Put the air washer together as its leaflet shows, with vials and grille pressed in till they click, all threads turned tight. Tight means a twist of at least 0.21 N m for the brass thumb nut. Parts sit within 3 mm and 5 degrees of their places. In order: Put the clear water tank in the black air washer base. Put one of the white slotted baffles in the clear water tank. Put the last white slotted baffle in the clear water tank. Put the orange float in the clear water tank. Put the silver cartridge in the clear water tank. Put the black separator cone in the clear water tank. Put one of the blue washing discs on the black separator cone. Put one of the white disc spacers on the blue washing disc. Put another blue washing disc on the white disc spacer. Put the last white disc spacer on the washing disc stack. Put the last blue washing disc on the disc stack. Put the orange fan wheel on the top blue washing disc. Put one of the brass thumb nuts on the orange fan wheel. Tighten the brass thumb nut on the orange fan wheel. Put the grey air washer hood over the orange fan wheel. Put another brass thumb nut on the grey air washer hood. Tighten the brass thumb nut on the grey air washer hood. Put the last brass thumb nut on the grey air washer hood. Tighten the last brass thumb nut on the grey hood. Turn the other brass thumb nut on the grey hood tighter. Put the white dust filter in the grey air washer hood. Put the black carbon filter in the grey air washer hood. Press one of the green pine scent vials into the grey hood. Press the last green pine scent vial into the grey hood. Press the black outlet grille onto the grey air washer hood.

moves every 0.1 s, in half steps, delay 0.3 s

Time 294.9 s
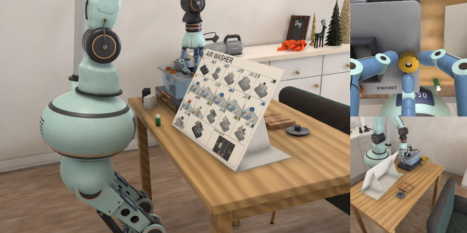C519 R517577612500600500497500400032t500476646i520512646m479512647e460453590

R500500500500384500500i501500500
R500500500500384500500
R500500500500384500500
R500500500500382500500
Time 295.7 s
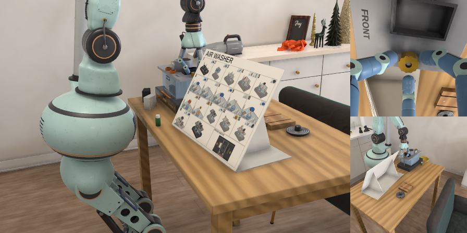C519 R517577612500600500600500505034t500475646i522512646m478512647e459453590

R500500500500382500500
R500500500500384500500
R500500500499382498500
R500500500499384498500
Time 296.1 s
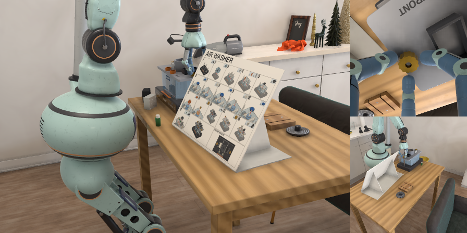C519 R517577612500600500560500580034t500475646i522512646m478512647e459453590

R500500500500384500500
R500500500498382501500
R500500500499384498500
R500502500500384500500
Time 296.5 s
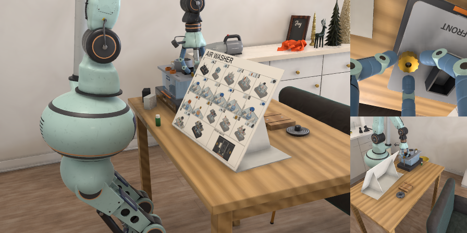C519 R517577612500600500477500597034t500475646i522512646m478512647e459453590

R500504500500384500500
R500506500500382500500
R500504500500392500500
R500502500500432500500
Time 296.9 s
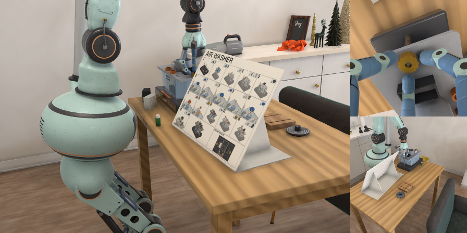C519 R517577612500600500410500544034t500475646i522512646m478512647e459453590

hold
hold
hold
R500500500499504498500t500505500i496498500m505498500
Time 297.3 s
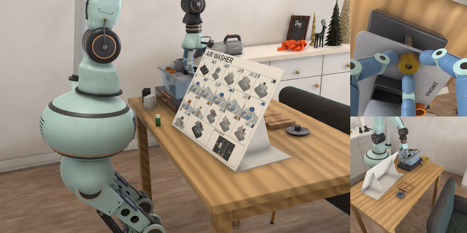C519 R517578612500600500402500483034t500475646i522512646m478512647e460453591

R500500500500510500500
R500500500500524500500t500505500i496498500m505497500
R500500500500544500500t500505500i496498500m505497500
R500500500500574500500t500499500i496498500m500499500
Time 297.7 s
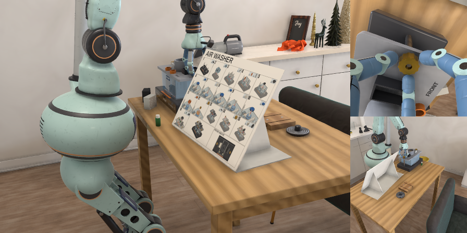C519 R517578612500600500401500485030t500478646i520511646m480512647e460453591

R500500500500604500500t500503498i496498498m505497497
R500500500500616500500t500508496i490495495m511493494
R500500500500618500500t500514494i484492492m516489491
R500500500500618500500i484492491m516489491
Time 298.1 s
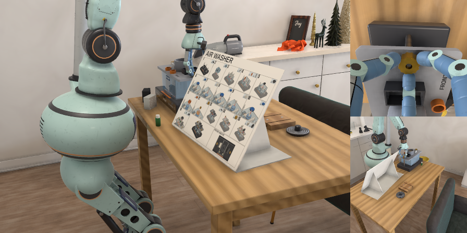C519 R517578612500600500404500527025t500479647i518510647m483511647e460453590

R500500500500616500500
R500500500500616500500
R500500500500616500500i485493492
R500500500500616500500
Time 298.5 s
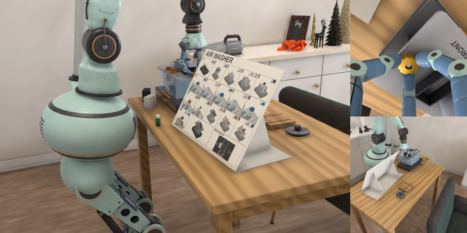C519 R517578612500600500460500592022t500481646i517509646m484510646e460453591

R500500500502618499500
R500500500502618499500
R500500500501616502500
R500500500501618502500
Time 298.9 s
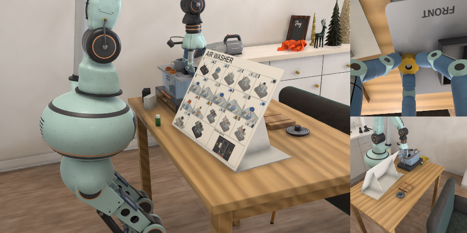C519 R517578612500600499545500589022t500481646i517509646m484510646e460453591

R500500500500618500500
R498500501500618500500
R500500500502616499500
R500500500502618499500
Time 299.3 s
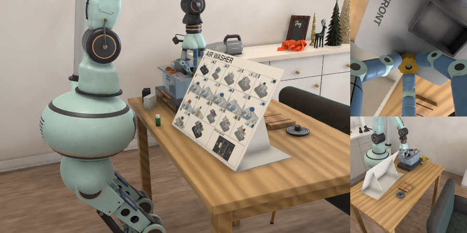C519 R517578612500600500599500511022t500481646i517509646m484510646e460453591

R500500500500618500500
R500500500500616500500
R500500500500618500500
R500500500500620500500
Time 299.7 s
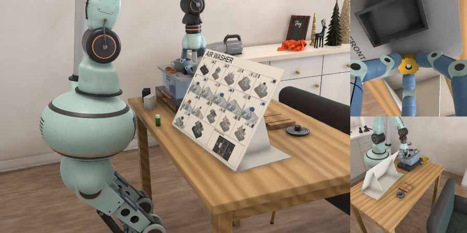C519 R517578612500600500580500440022t500481646i517509646m484510646e460453591

R500500500500618500500
R500500500500618500500
R500500500500616500500
R500500500500616500500
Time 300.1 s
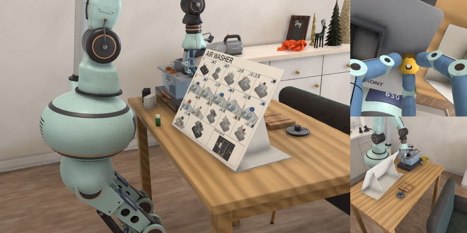C519 R517578612500600500504500400022t500481646i517509646m484510646e460453591

R500500500500608500500
R500500500500570500500
R500500500500526500500
Rm515489491
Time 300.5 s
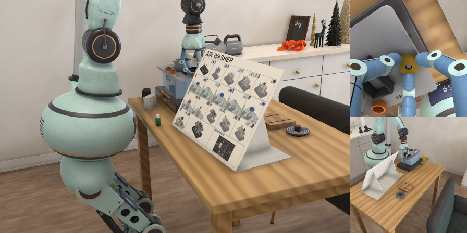C519 R517578612500600500421500439022t500481646i517509646m484510646e461453591

hold
hold
hold
hold
hold
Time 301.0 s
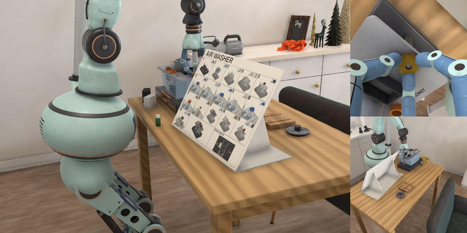C519 R517578612500600500414500449022t500481646i517509646m484510646e461453591

hold
R500500500500498500500t500506497i492496496m508494496
R500500500500490500500t500501500i499500500m501500500
R500498500500476500500t500498500i502501500m498501500
R500498500500458500500t500496500i504502500m497502500
R500496500499426498500m497502500
R500496500499402498500
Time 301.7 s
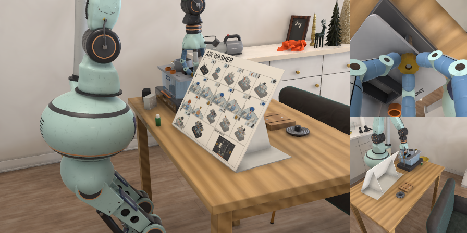C519 R517578612500600500417500444024t500480647i517510646m483510647e461453591

R500496500500390500500t500498500m498501500
R500498500500386500500
R500500500500384500500i501501500
R500502500500388500500
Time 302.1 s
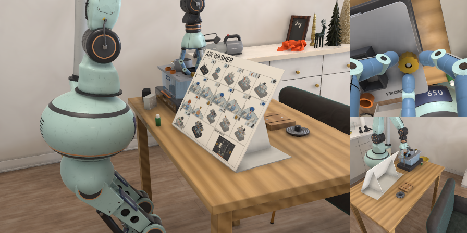C519 R517578612500600500462500407031t500477646i521512646m480512647e460453590

R500500500500388500500
R500500500500388500500
R500500500500386500500
R500500500500388500500
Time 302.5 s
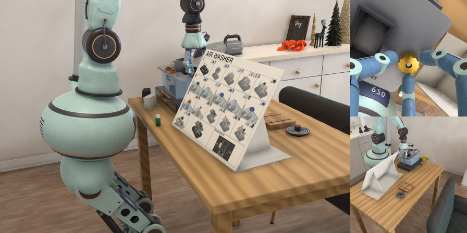C519 R517578612500600500545500411033t500475646i521512646m479512647e460453590

R500500500498388501500
R500500500498388501500
R501500502500388500500
R500500500500388500500
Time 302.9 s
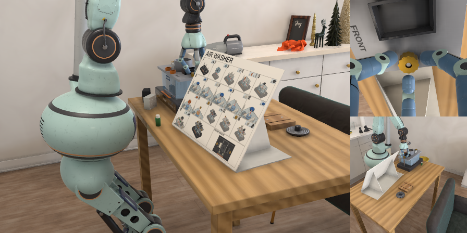C519 R517577612500600500597500475033t500475646i522513646m479512647e460453590

R500500500500388500500
R500500500500386500500
R500502500500386500500
R500504500500390500500
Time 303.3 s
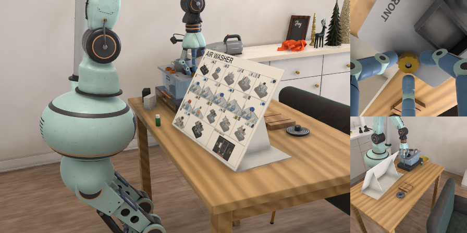C519 R517578612500600500583500556033t500475646i522513646m479512647e460453590

R500504500500388500500
R500504500500394500500
R500504500499436498500
R500502500499476498500
